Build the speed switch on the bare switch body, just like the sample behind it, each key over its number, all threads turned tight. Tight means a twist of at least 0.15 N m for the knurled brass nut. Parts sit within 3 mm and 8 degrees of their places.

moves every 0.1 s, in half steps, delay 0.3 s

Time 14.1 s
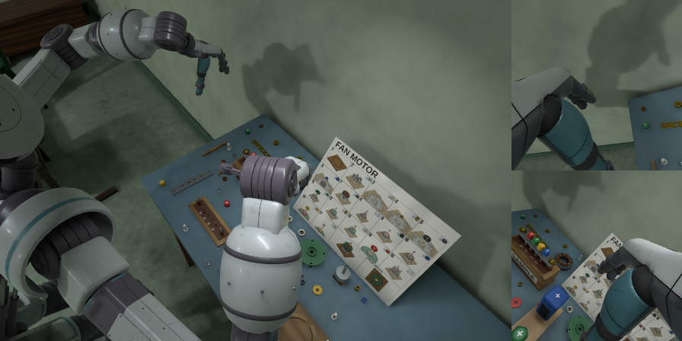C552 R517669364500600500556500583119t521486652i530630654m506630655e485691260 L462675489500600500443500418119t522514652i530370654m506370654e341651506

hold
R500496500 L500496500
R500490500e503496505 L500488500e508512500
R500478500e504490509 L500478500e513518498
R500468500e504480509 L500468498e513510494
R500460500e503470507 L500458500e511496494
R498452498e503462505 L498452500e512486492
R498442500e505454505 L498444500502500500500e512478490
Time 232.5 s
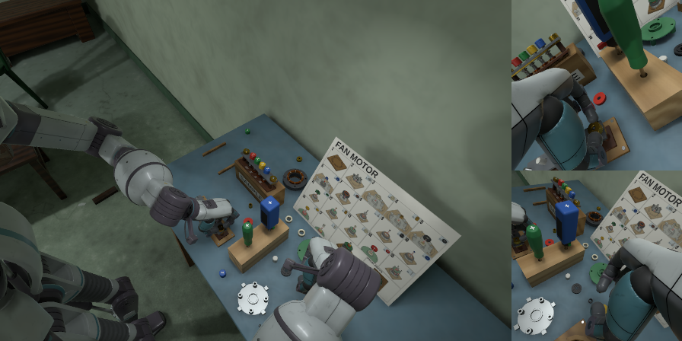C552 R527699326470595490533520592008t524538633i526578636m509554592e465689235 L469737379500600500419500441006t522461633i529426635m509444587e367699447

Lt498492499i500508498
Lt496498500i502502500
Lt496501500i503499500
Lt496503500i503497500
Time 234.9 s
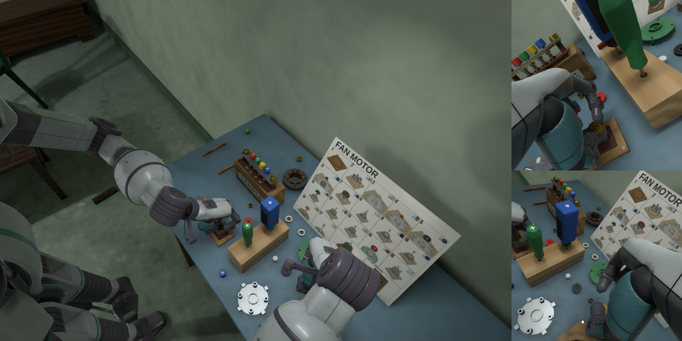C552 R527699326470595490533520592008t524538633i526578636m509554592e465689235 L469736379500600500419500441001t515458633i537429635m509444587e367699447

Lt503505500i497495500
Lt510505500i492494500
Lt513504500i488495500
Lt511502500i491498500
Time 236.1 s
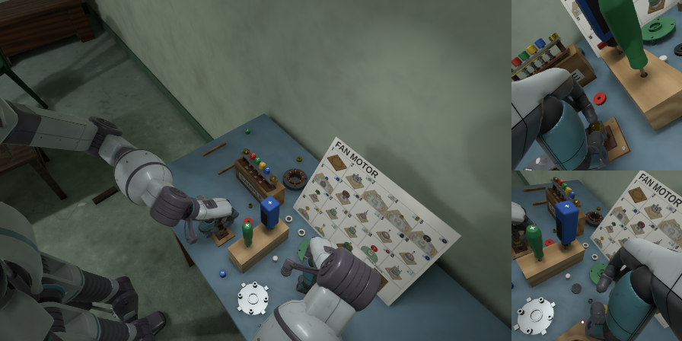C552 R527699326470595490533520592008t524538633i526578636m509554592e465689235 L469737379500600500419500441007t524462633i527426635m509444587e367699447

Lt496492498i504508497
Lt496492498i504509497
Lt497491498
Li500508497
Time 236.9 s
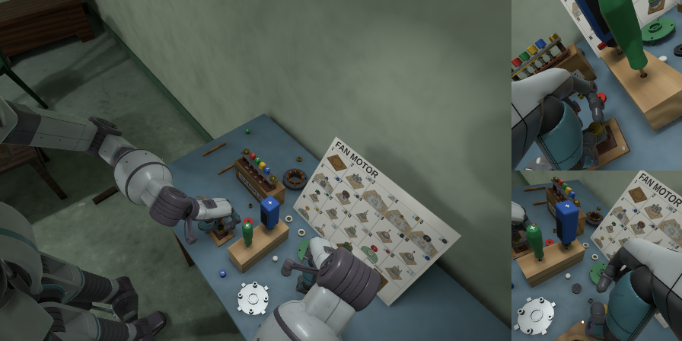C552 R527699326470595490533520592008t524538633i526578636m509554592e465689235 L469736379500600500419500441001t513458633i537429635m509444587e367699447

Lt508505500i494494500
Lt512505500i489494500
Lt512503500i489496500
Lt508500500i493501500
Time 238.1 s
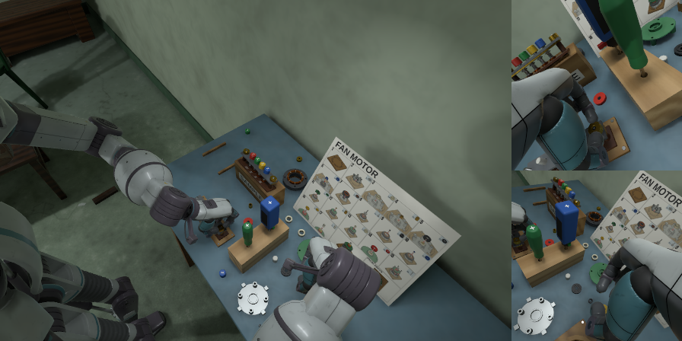C552 R527699326470595490533520592008t524538633i526578636m509554592e465689235 L469737379500600500419500441007t524462633i527425635m509444587e367699447

Lt496492498i504509497
Lt497491499i503509498
Lt498492499
Lt497498500i502502500
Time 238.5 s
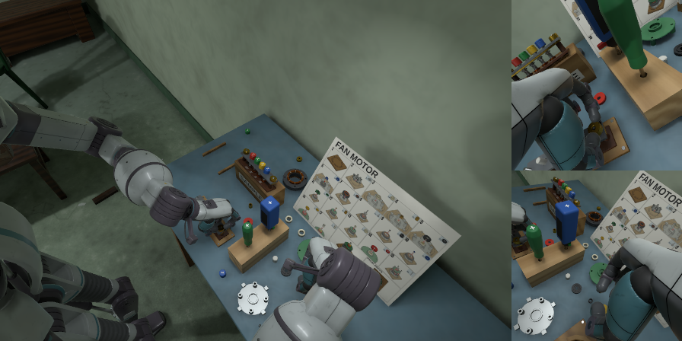C552 R527699326470595490533520592008t524538633i526578636m509554592e465689235 L469737379500600500419500441005t518460633i533427635m509444587e367699447

Lt496501500i502499500
Lt496503500i503497500
Lt499504500i501496500
Lt505505500i496494500
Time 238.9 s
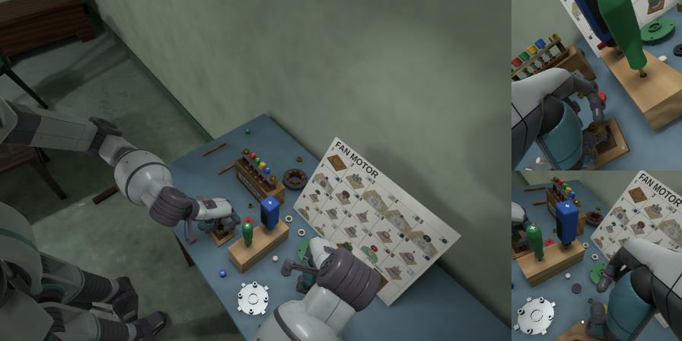C552 R527699326470595490533520592008t524538633i526578636m509554592e465689235 L469736379500600500419500441000t513457634i538430635m509444587e367699447

Lt511505500i491494500
Lt513504500i489495500
Lt509502499i491499499
Lt505498499i496504499
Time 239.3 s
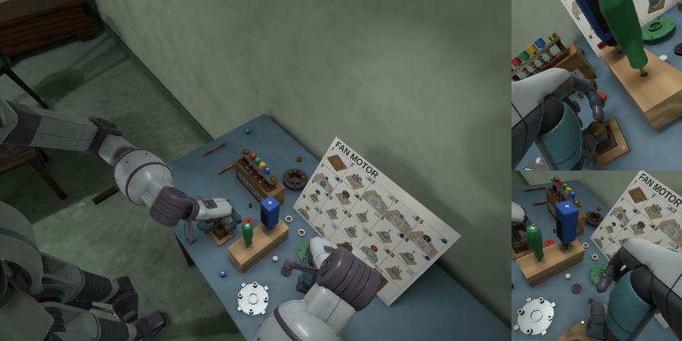C552 R527699326470595490533520592008t524538633i526578636m509554592e465689235 L469737379500600500419500441007t513462634i537425635m509444587e367699447

Lt502494499i499508498
Lt501492499i500508498
Lt499494499i501507498
Lt498494499
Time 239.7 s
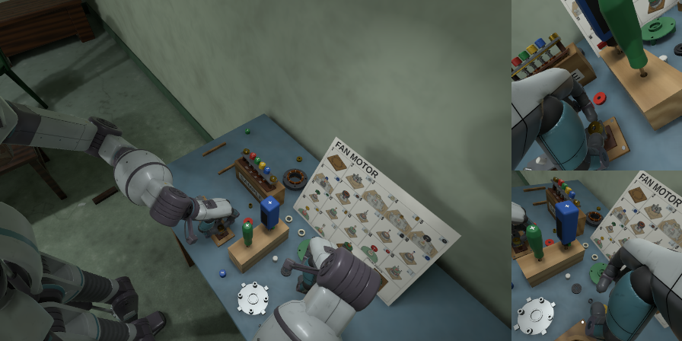C552 R527699326470595490533520592008t524538633i526578636m509554592e465689235 L469737379500600500419500441010t524464633i527424635m509444587e367699447

Lt497494498i503507498
Lt497494498i504507497
Lt496493498i505507497
Lt496492498i504508497
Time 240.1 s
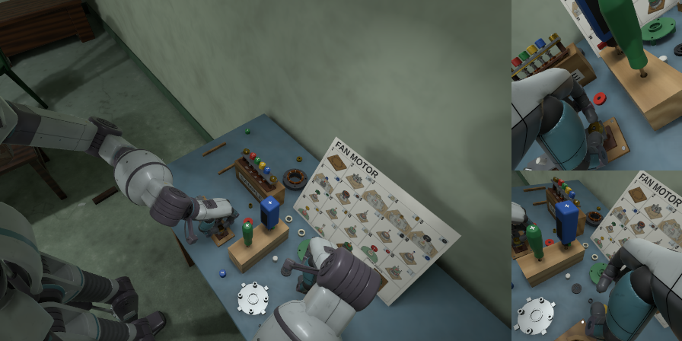C552 R527699326470595490533520592008t524538633i526578636m509554592e465689235 L469737379500600500419500441007t523461634i527425635m509444587e367699447

Lt497492499i503508498
Lt498492499i502508498
hold
Lt497500500i503501500
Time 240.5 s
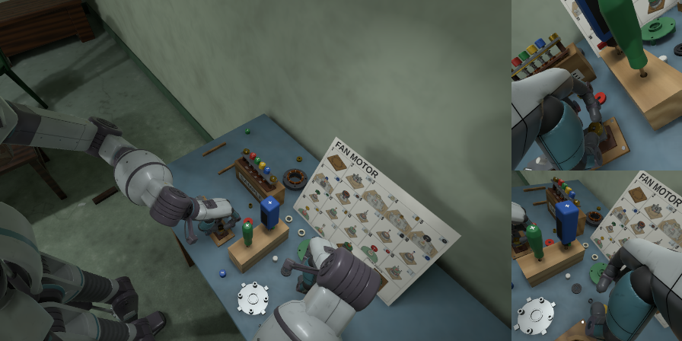C552 R527699326470595490533520592008t524538633i526578636m509554592e465689235 L469737379500600500419500441003t517459633i534428635m509444587e367699447

Lt496503500i503497500
hold
Lt501505500i498494500
Lt508505500i492494500
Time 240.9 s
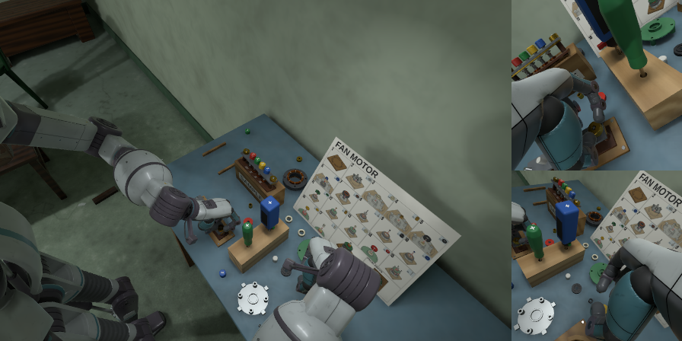C552 R527699326470595490533520592008t524538633i526578636m509554592e465689235 L469736379500600500419500441000t512457634i539431635m509444587e367699447

Lt513505500i489494500
Lt511503499i490497499
Lt507499499i494502499
Lt503495499i498506499
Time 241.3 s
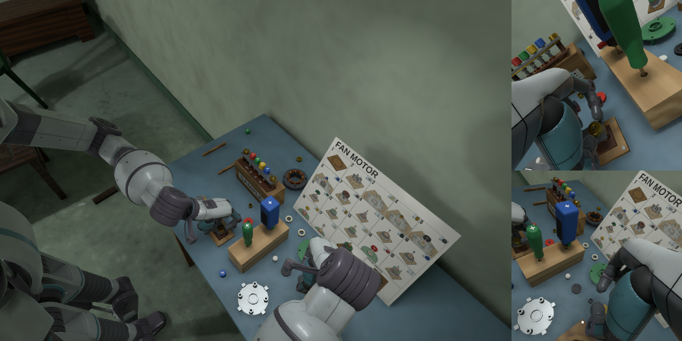C552 R527699326470595490533520592008t524538633i526578636m509554592e465689235 L469737379500600500419500441009t515463634i535423635m509444587e367699447

Lt502493499i500509499
Lt500494499i501507498
Lt498495499i501506498
Li502506498
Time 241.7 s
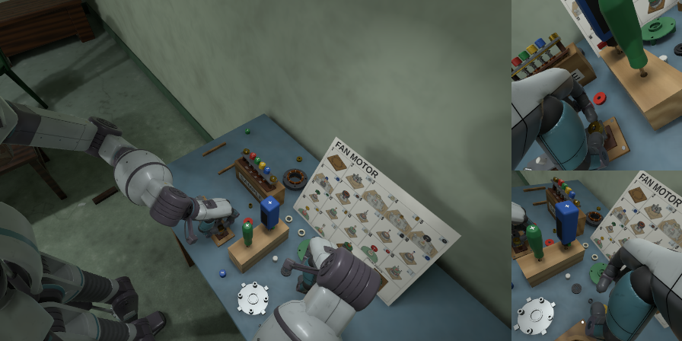C552 R527699326470595490533520592008t524538633i526578636m509554592e465689235 L469737379500600500419500441008t524462633i527425635m509444587e367699447

Lt496494499i503506498
Lt496494498i504507497
Lt495493498i504508497
Lt496492498i504508497
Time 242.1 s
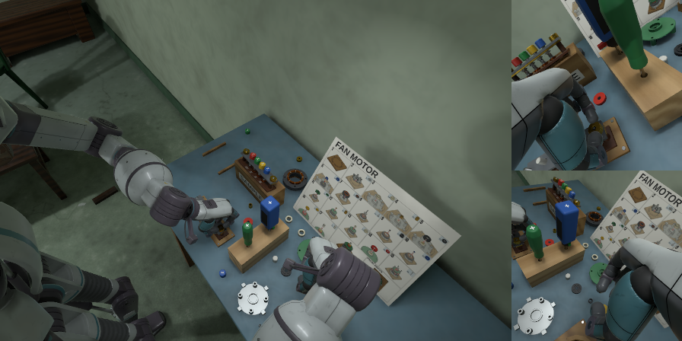C552 R527699326470595490533520592008t524538633i526578636m509554592e465689235 L469736379500600500419500441006t523461633i528426635m509444587e367699447

Lt497492498i503509497
Lt498492499
Lt497498500i502502499
Lt496502500i503498500
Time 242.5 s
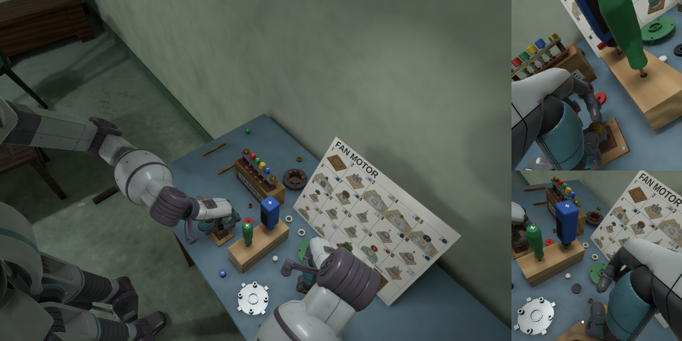C552 R527699326470595490533520592008t524538633i526578636m509554592e465689235 L469736379500600500419500441003t516459633i535428635m509444587e367699447

Lt496503500i502497500
Lt500505500i501495500
Lt506505500i495494500
Lt512505500i490494500
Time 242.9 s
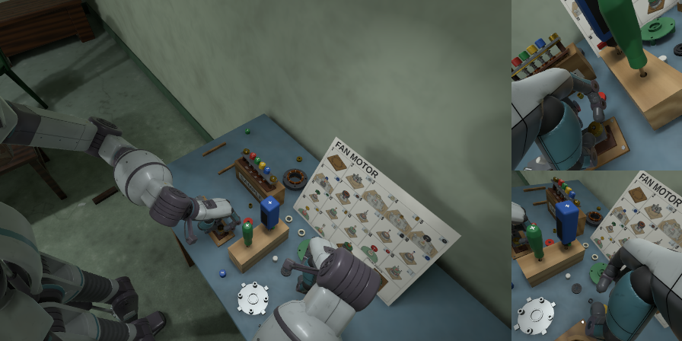C552 R527699326470595490533520592008t524538633i526578636m509554592e465689235 L469737379500600500419500441001t511458633i539429635m509444587e367699447

Lt512504500i488496500
Lt508501500i492500500
Lt504497499i496505499
Lt502493499i500508499
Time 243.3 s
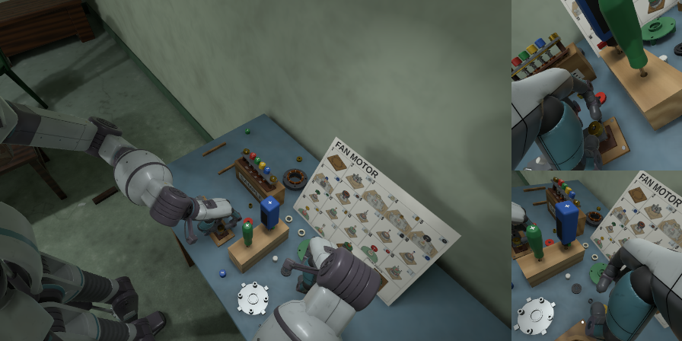C552 R527699326470595490533520592008t524538633i526578636m509554592e465689235 L469737379500600500419500441011t518464633i533422635m509444587e367699447

Lt500493499i501508498
Lt499494499
Lt498495499i502506498
Lt497494498i503506497
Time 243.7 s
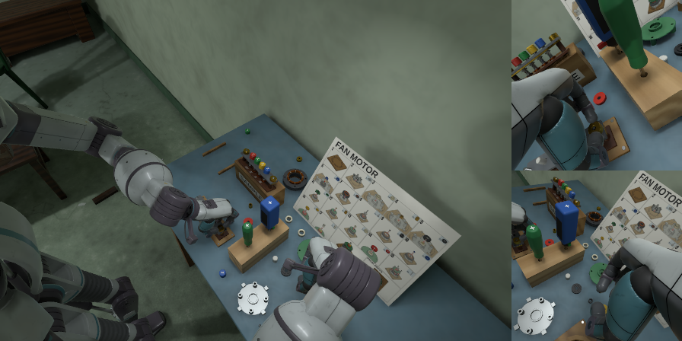C552 R527699326470595490533520592008t524538633i526578636m509554592e465689235 L469737379500600500419500441007t524462633i527426635m509444587e367699447

Lt496494498i504507497
Lt496493498i504508497
Lt496493498i504508497
Lt497492498i503509497
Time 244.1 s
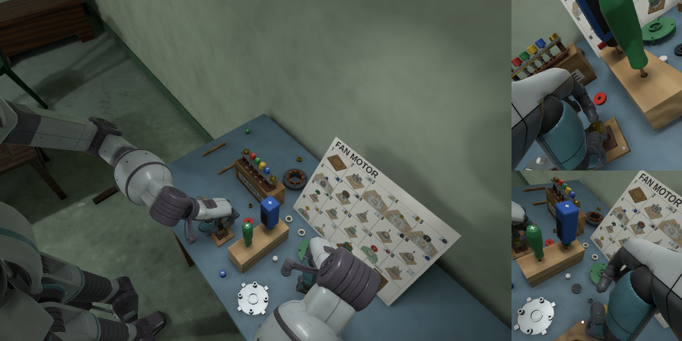C552 R527699326470595490533520592008t524538633i526578636m509554592e465689235 L469736379500600500419500441006t522461633i529426635m509444587e367699447

Lt498492499
Lt497498501i502503500
Lt497500501i503500500
Lt496503500i503498500
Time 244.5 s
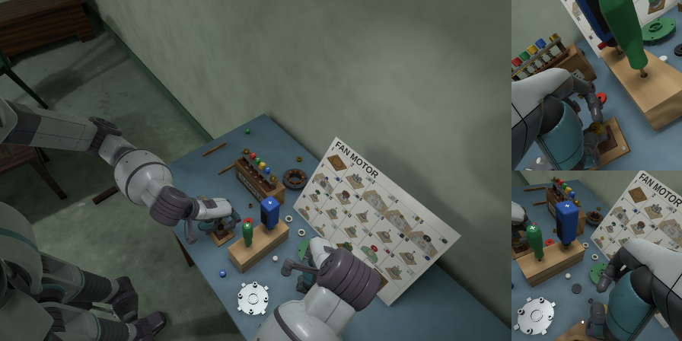C552 R527699326470595490533520592008t524538633i526578636m509554592e465689235 L469736379500600500419500441002t515459633i536429635m509444587e367699447

Lt498504500i502497500
Lt503505500i497495500
Lt510505500i492494500
Lt513504500i488495500
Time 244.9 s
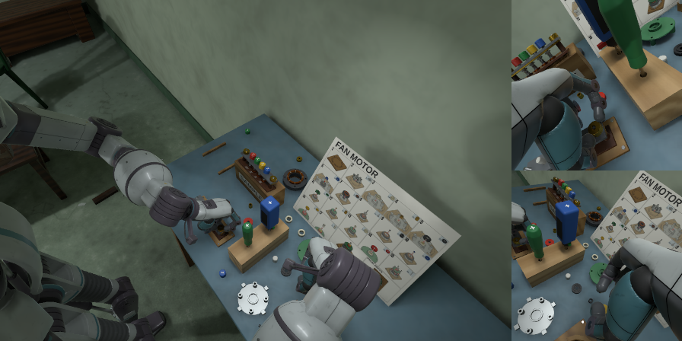C552 R527699326470595490533520592008t524538633i526578636m509554592e465689235 L469737379500600500419500441004t510460634i540428635m509444587e367699447

Lt510502499
Lt506498499i495502499
Lt502495499i498507498
Lt501492499i500509498
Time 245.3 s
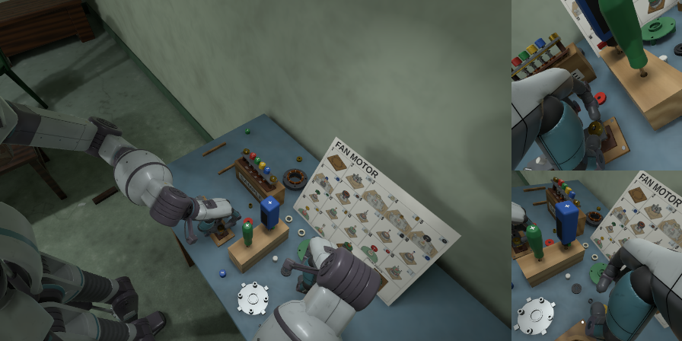C552 R527699326470595490533520592008t524538633i526578636m509554592e465689235 L469737379500600500419500441012t522465633i529422635m509444587e367699447

Lt499494499
Li502506498
Lt498494498i503506497
Lt497494498i504507497
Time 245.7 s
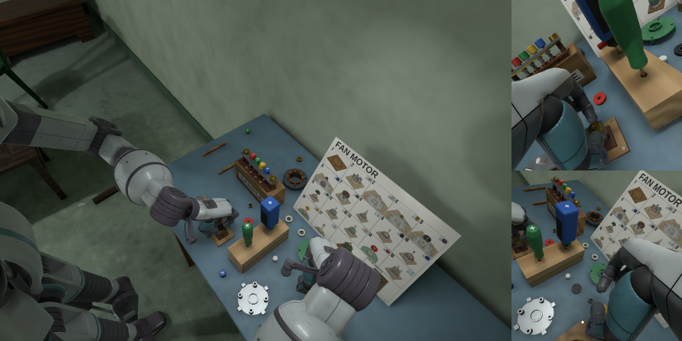C552 R527699326470595490533520592008t524538633i526578636m509554592e465689235 L469737379500600500419500441007t524462633i527425635m509444587e367699447

Lt495493498i504508497
Lt495492498i504508497
Lt496492498i503509497
Lt498491499i502508498
Lt499492499i500508498
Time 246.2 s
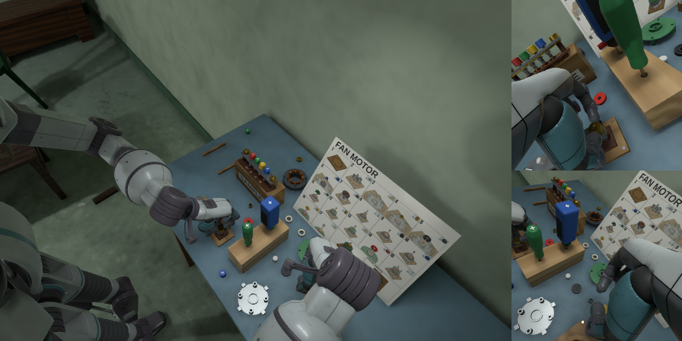C552 R527699326470595490533520592008t524538633i526578636m509554592e465689235 L469736379500600500419500441006t520461633i531426635m509444587e367699447

Lt497499500i502501500
Lt496503500i503498500
Li503497500
Lt501505500i500495500
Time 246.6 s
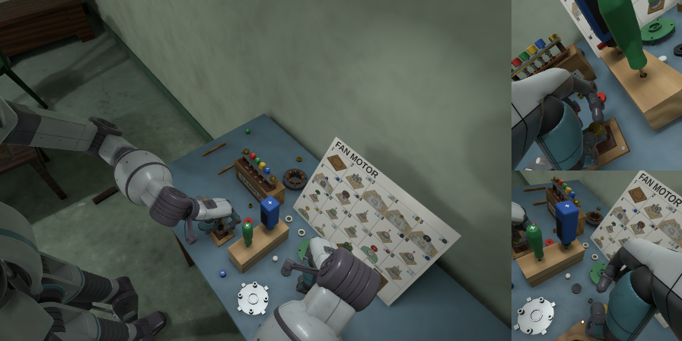C552 R527699326470595490533520592008t524538633i526578636m509554592e465689235 L469736379500600500419500441000t513457634i537430635m509444587e367699447

Lt507505500i494494500
L500500500t512505500i489494500
Lt512504500i489496500
Lt508500499i493501499
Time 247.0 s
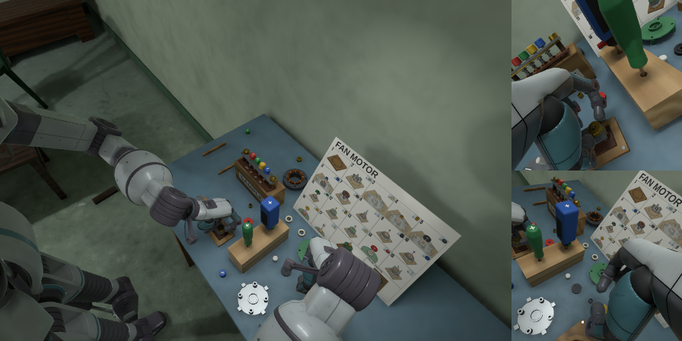C552 R527699326470595490533520592008t524538633i526578636m509554592e465689235 L469737379500600500419500441004t510460633i540427635m509444587e367699447

Lt503496499i497505498
Lt501493499i499509498
Lt500493499i501508498
Lt499494499
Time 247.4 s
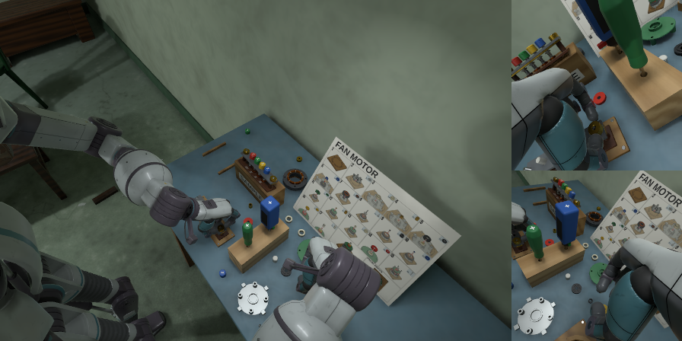C552 R527699326470595490533520592008t524538633i526578636m509554592e465689235 L469737379500600500419500441011t524464633i527423635m509444587e367699447

Lt498494498i503506498
Lt497494498i503507498
Lt496493498i504507498
Lt496493499i504508498
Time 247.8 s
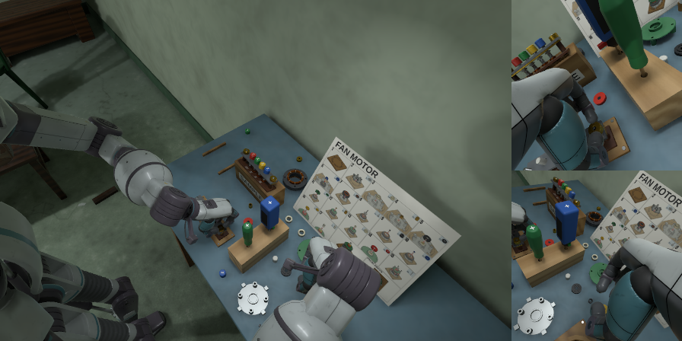C552 R527699326470595490533520592008t524538633i526578636m509554592e465689235 L469737379500600500419500441007t524462633i527426635m509444587e367699447

Lt497492498i504508497
Lt497492498
Lt498492498i501508497
Lt497498500i502502500
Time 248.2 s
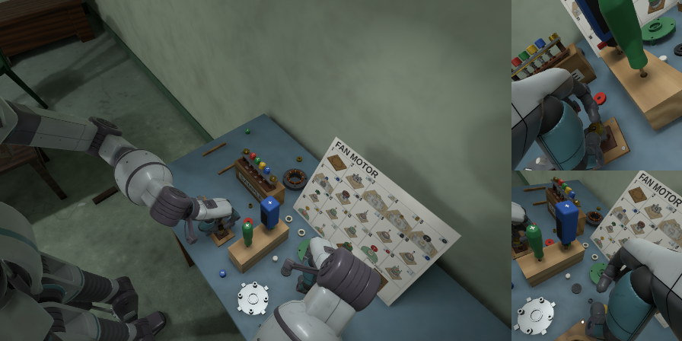C552 R527699326470595490533520592008t524538633i526578636m509554592e465689235 L469737379500600500419500441005t518460633i532427635m509444587e367699447

Lt496501500i503499500
Lt496503500i503497500
Lt498504500i501496500
Lt505505500i496495500
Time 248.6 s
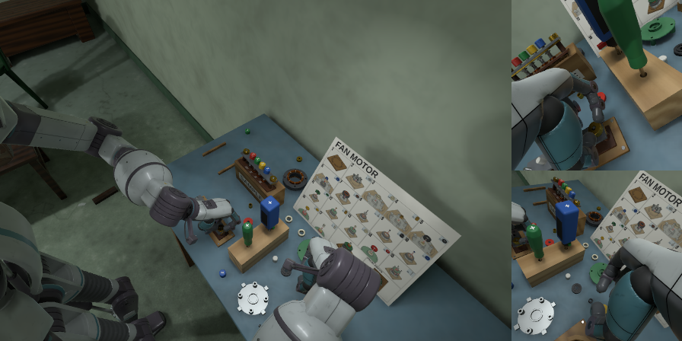C552 R527699326470595490533520592008t524538633i526578636m509554592e465689235 L469737379500600500419500441000t513457633i538431635m509444587e367699447

Lt511505500i491494500
Lt513504500i488495500
Lt509502500i491498500
Lt505498500i496503499
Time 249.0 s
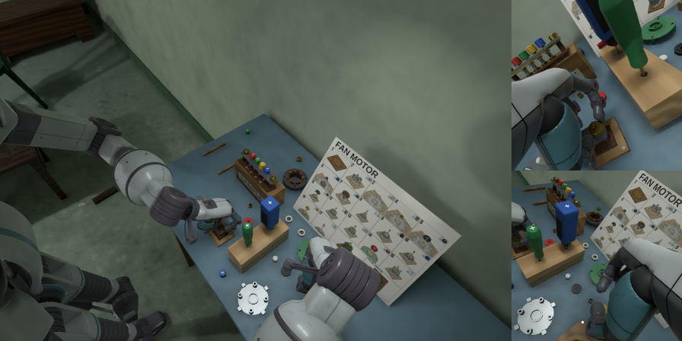C552 R527699326470595490533520592008t524538633i526578636m509554592e465689235 L469737379500600500419500441006t511461633i539426635m509444587e367699447

Lt502494499i499508498
Lt501492498i500509498
Lt499494498i501507498
Li502506498
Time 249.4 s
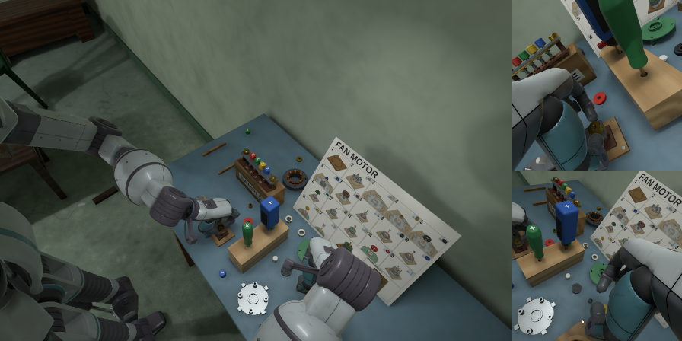C552 R527699326470595490533520592008t524538633i526578636m509554592e465689235 L469737379500600500419500441011t524464633i527422635m509444587e367699447

Lt497494499i503506498
Lt496494499i504507498
Lt495493499i504507498
Lt496492498i504508497
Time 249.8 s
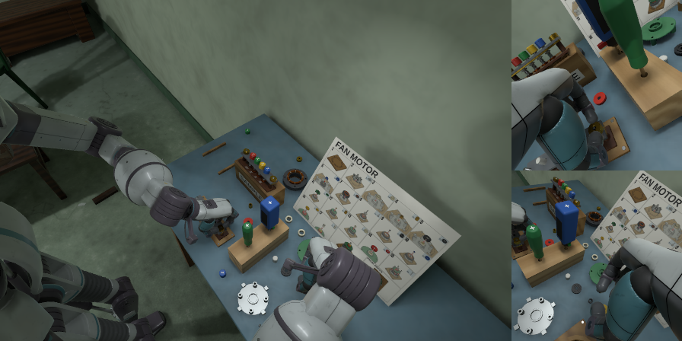C552 R527699326470595490533520592008t524538633i526578636m509554592e465689235 L469737379500600500419500441006t524461633i527426635m509444587e367699447

Lt496492498i503508497
Lt498492498i502508497
Lt499492498i500508497
Lt497500500i503501500
